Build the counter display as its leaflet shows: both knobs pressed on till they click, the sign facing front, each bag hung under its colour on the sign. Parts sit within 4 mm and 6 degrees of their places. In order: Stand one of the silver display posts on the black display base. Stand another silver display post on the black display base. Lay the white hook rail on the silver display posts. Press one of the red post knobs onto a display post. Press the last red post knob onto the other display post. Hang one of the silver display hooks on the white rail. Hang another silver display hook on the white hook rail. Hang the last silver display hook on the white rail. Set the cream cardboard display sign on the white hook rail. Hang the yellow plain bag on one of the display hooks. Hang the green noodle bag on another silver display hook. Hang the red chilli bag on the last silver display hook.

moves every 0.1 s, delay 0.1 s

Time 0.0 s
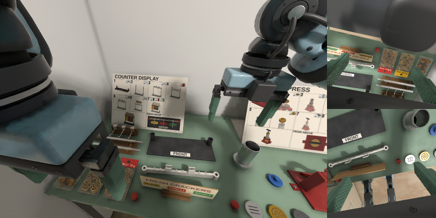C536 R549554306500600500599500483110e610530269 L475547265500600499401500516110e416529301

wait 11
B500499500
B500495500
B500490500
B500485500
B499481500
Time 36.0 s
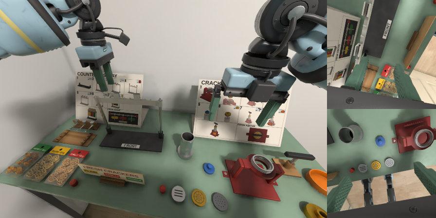C536 R549554306500600500599500483110e610530269 L454546339501600501498501400045e402518292

L463511454499496500500
L464519456499496501500
L466526459499496501500
L469533461499496500500
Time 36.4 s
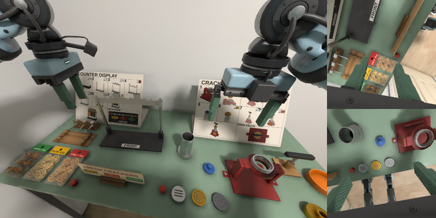C536 R549554306500600500599500483110e610530269 L438551320500600501504501400045e382523278

L472540465499497500500
L475545469499497500500
L478550473499497500500
L482553477500497500500
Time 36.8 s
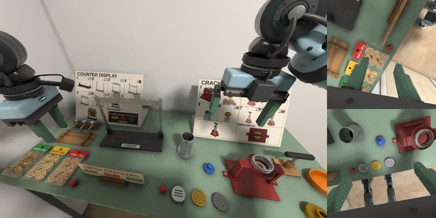C536 R549554306500600500599500483110e610530269 L426570305500600500509500400045e367535263

L486555483500497501500
L489556487500497501500
L493556491500498500500
L495552494500498500500
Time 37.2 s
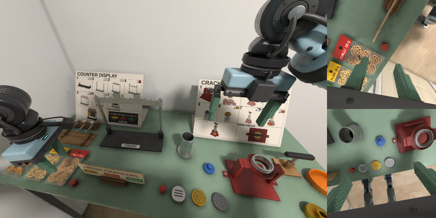C536 R549554306500600500599500483110e610530269 L420598297500600500513500401045e360546249

L497539497
L499525498
L499512499
hold
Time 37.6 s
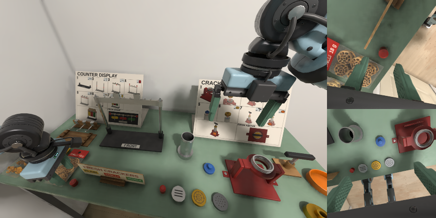C536 R549554306500600500599500483110e610530269 L419610296500600500515500401045e359548247

L500500500
hold
L500501500
L501505500
L502510500
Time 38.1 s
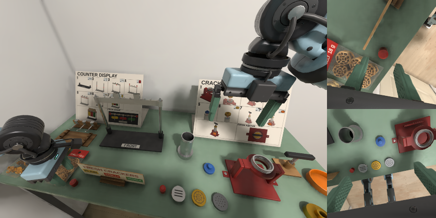C536 R549554306500600500599500483110e610530269 L419610296500600500515500401045e359548247

L503517499
L503523499500499500500
L502523499
L501518500
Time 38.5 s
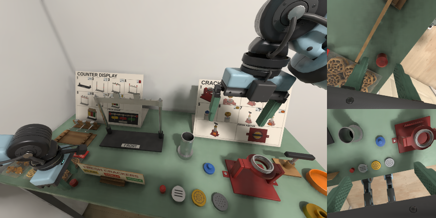C536 R549554306500600500599500483110e610530269 L420619295500600500516500401045e360549249

L500512500
L500507500500500500460
L500503500500500500460
L500501500500500500460
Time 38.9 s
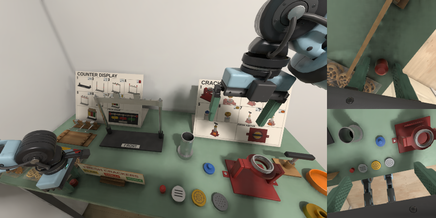C536 R549554306500600500599500483110e610530269 L421623295500600500516500401032e360550250

hold
hold
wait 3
L500496500
L500490499
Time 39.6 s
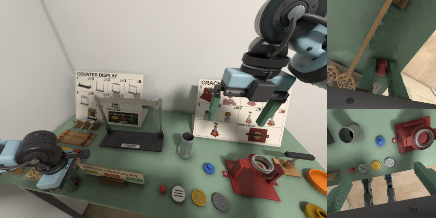C536 R549554306500600500599500483110e610530269 L421623295500600500516500401021e360550250

L500479496500498500500
L499467493500495500500
L498456490500492500500
L498448490500489500500
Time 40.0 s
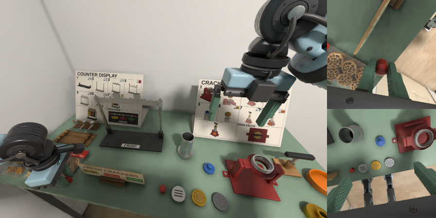C536 R549554306500600500599500483110e610530269 L420609292500600500523500403021e359549245

L499444498499485500500
L501444508499483500500
L503448521499483500500
Re500500499 L504452532500483500500e512484532
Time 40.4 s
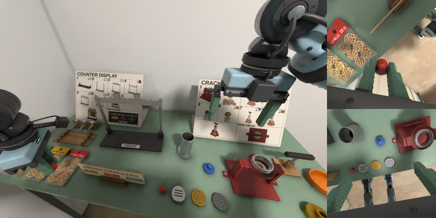C536 R549554306500600500599500483110e610530269 L420588294500600500542500409021e359546246

L506458541500483500500e517481537
L507464547500483500500e521480539
L508470551500484500500
L508472554500484500500
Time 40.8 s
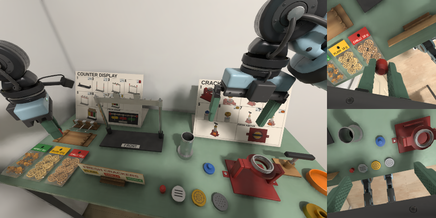C536 R549554306500600500599500483110e610530269 L423570313500600499564499423021e366538262

L508476555500483500500
L508479556501483500500e533483535
L508481554501483500500e535476530
L508482550501482500500e536476526
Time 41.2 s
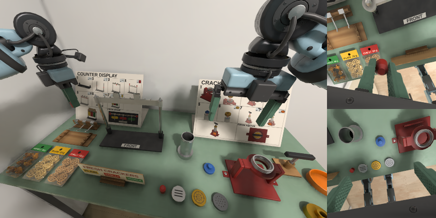C536 R549554306500600500599500483110e610530269 L426559337501600499581499442021e379531278

L506485538501485501500e531485521
L503491524501490501500
L501497512501495500500
L500500504501498500500
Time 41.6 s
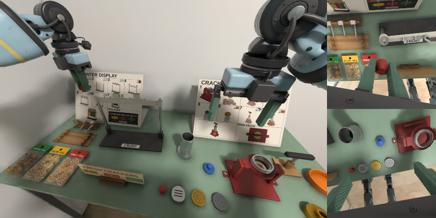C536 R549554306500600500599500483110e610530269 L428553351500600499591500459021e392524287

hold
L500500500
L500501501
L503504506
L505509511
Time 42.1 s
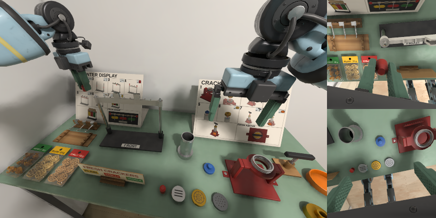C536 R549554306500600500599500483110e610530269 L428553352500600500592500460021e393524288

L507513514499500501500
L507516514
L504515509500500501500
L501513503
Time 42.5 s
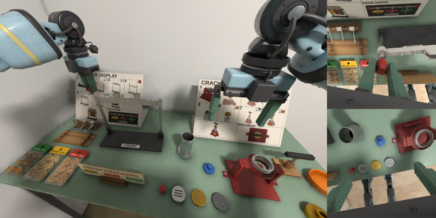C536 R549554306500600500599500483110e610530269 L431559357499600499592500460021e398525292

L500512500
L500512500
L500510500
L499508500
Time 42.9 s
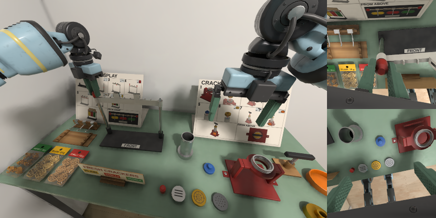C536 R549554306500600500599500483110e610530269 L431564358499600499592501460021e397528292

hold
L499507501
L499503501
L500500500
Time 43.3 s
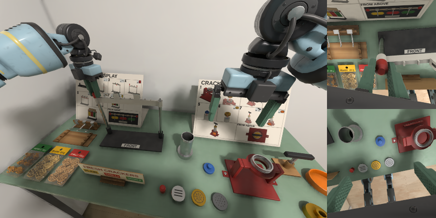C536 R549554306500600500599500483110e610531270 L431565359499600500592501460021e397528292

L500498500
L500497500
L500496500
hold
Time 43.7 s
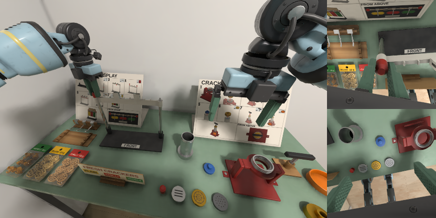C536 R549554306500600500599500483110e610530269 L431564358499600499592501460021e397528292

hold
hold
L500501500
L499503499501500500524
hold
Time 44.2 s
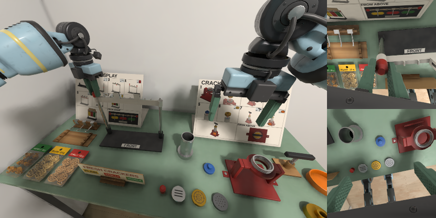C536 R549554306500600500599500483110e610530269 L431564358499600500592501460022e397528292

L500501500
hold
hold
hold
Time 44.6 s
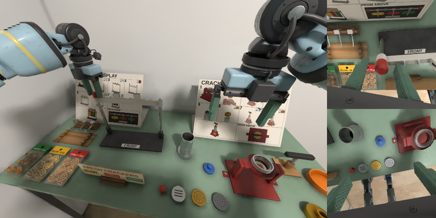C536 R549554306500600500599500483110e610530269 L431564358499600500592501460045e397528292

R508500497502500500500e509495492 L500495500
R519501493503500499500e521490481 L500488499
R534500488506500499500e532485468 L504479496499500500500
R545500483508500499500e540482454 L508473493
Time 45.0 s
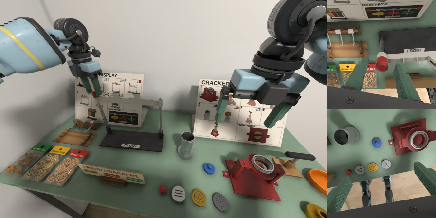C536 R555554304501600503599500483110e614528265 L431561358499600500592501460045e397527292

R552500480508500499500e542487446 L517477485500503500500e502486496
R555500479507500499500e539502446 L526487476500507500500e497485493
R556501480508500499500e535513448 L532501469500513500500e493493493
R555505481508500498500e530519448 L536515466500520500500e492503496
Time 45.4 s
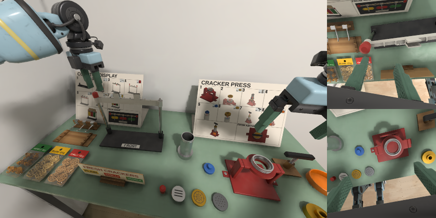C536 R582555294502598518599501484110e636526237 L442554348499600500587501450045e397521290

R553508483508500498500e525521449 L537523466500525500500e495507499
R549510485507500498500 L537527466499526499500
R536509490505500499500 L537529466499526499500
R523508495504501499500 L536531467499525499500
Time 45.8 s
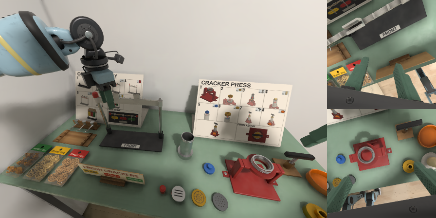C536 R601558288504596527599500484110e644534220 L456563334499600500565501424045e395523289

R511504498 L536532468500524499500
L536533468500523499500
R500500500 L535533468499523500500e514510511
L535534468499523500500e518509512
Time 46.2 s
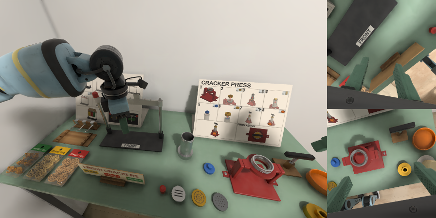C536 R605559287505595530599500483110e645537214 L472578320499600500534500406045e399528293

L534534469500522499500e522517514
L534534469500523499500e524520515
L534535469500524499500e529518514
L533535469500525500500e531516513
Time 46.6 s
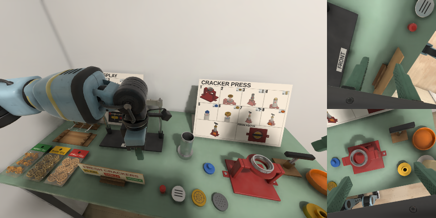C536 R605559287505595530599500483110e645537214 L487593305499600500499500400045e408535299

L531534470500525500500e533516511
L529531473500524499500
L522525479499520499500
L514516487500513500500
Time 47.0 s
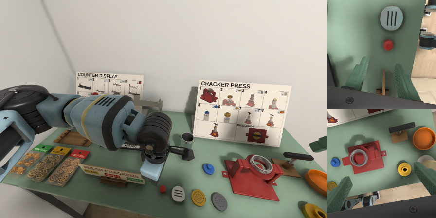C536 R605561288505595530599500483110e645537214 L501609292500600500459500409045e425544305

L506507495500506500500
hold
L500499500
hold
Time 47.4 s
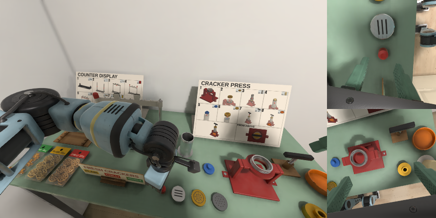C536 R605560288505595530599500483110e645537214 L503611291500600500454500411045e427545305

L500501500
L500505500
L500511499
L500518498
L501523498501500499500
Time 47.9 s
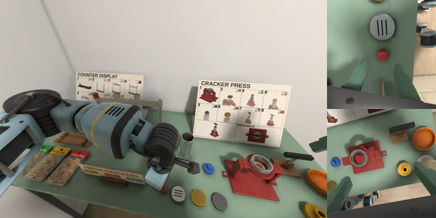C536 R605560288505595530599500483110e645537214 L503613291500600500454499411045e428547305

L501522498
L500518499
L500512500
L500507500500500500460
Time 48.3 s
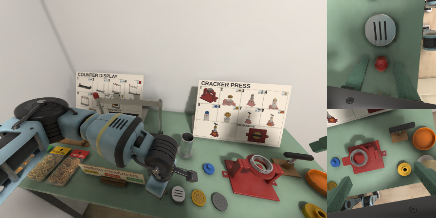C536 R605560288505595530599500483110e645537214 L503623290500600500454501411045e428552305

L500503500500500500460
L500501500500500500461
hold
hold
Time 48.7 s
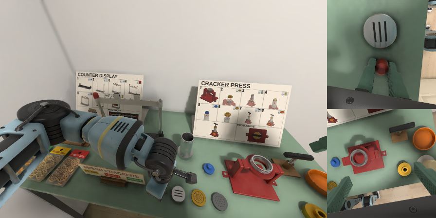C536 R605560288505595530599500483110e645537214 L503624290501600500454500411021e428554305

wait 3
L500496500
L500491501
L500480505500497500500
L499469511500493500500e496480500
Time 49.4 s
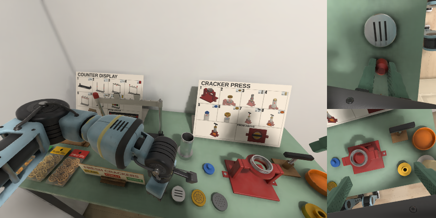C536 R605560288505595530599500483110e645537214 L503623290500600500454501411021e428553305

L497460520499489500500e493475499
L496455528499485500500e490475498
L495453533500483500500e492476497
L495452536500482500500e493475496
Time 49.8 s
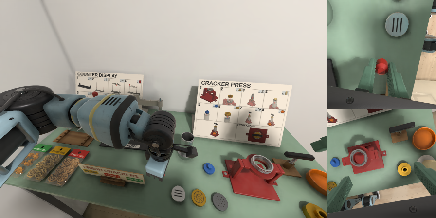C536 R605560287505595530599500483110e645537214 L502605298500600500470500405021e425542305

L495453538500482500500
L495454539500483500500
L494457539500483500500
L495457540500482500500
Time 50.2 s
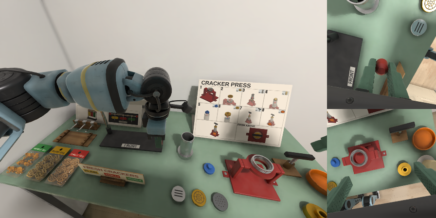C536 R605560288505595530599500483110e645537214 L500584315501600500497500400021e423532303

L495458541500481500500
L495459542500480501500
L495462542500479501500
L495467540500480500500
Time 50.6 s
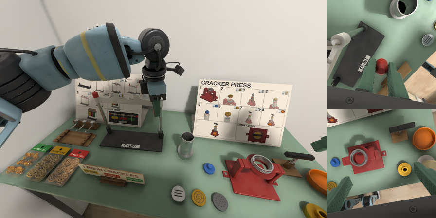C536 R605560287505595530599500483110e645537214 L497563336500600499530499405021e431522302

L495477531501484500500
L497486521501489501500
L499494511501494501500
hold
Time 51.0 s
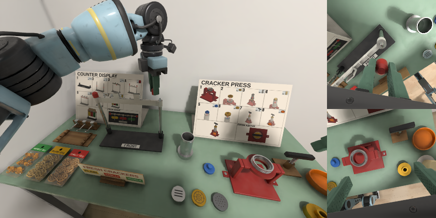C536 R605560287505595530599500483110e645537214 L496554347500600500549499413021e437519301

hold
hold
L504504502
L509509504
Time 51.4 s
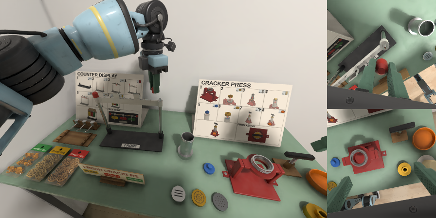C536 R605560287505595530599500483110e645537214 L496553348500600500550500414021e438519301

L511514505
L510516505
L507515504500500499500
L503513501
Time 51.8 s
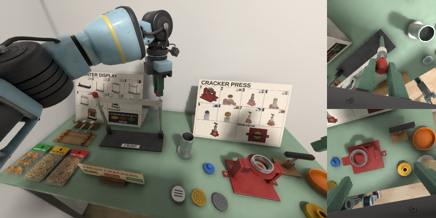C536 R605560287505595530599500483110e645537214 L500559350500600500550500414021e442522302

L500512500
L499511500
L500509500
L500508500
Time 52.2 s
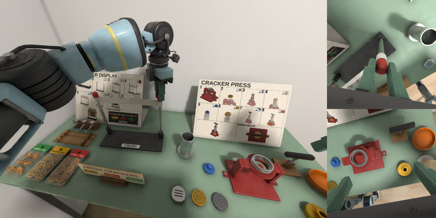C536 R605560287505595530599500483110e645537214 L500564351501600500550500413021e441525303

hold
hold
L500503501
L500500501
